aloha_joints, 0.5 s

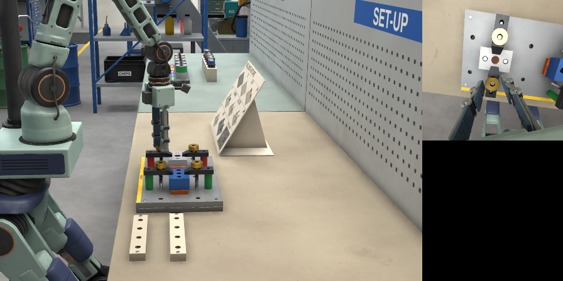R joints -33 15 -4 132 2 32 4, 333 169 107, 1 1 -100, 40 -92 0, 41. Torso joints 348. Base. Camera 347 -1526 630, 8 95 -29, 100 -8 1
[-0.572, 0.256, -0.070, 2.311, 0.034, 0.563, 0.069, 0.30, 0.348, 0.000, 0.000, 0.000]

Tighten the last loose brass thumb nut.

[-0.410, 0.257, 0.106, 2.310, -0.047, 0.566, -0.973, 0.30, 0.348, 0.000, 0.000, 0.000]
